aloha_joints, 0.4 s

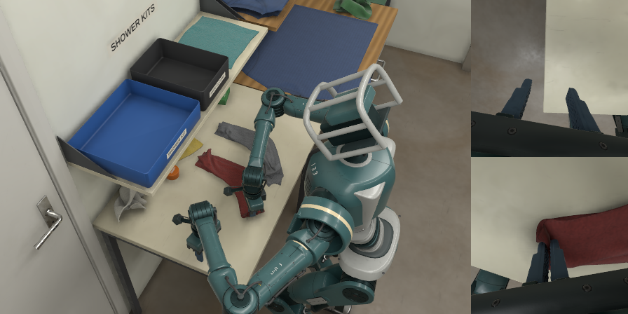R joints 86 4 -103 106 -98 80 63, 318 53 798, 1 -2 -100, 64 -77 2, 5. L joints 102 74 -102 123 -87 88 -142, 366 310 897, -1 0 -100, -18 -98 1, 52. Torso joints 322. Base. Camera -55 982 2255, 28 -59 -76, -91 -41 -1
[1.786, 1.288, -1.783, 2.139, -1.513, 1.538, -2.481, 0.47, 1.495, 0.078, -1.800, 1.843, -1.716, 1.390, 1.091, 0.05, 0.322, 0.000, 0.000, 0.000]

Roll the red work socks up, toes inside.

[1.786, 1.288, -1.783, 2.140, -1.513, 1.538, -2.481, 0.47, 1.432, 0.253, -1.698, 1.869, -1.604, 1.271, 0.903, 0.05, 0.322, 0.000, 0.000, 0.000]
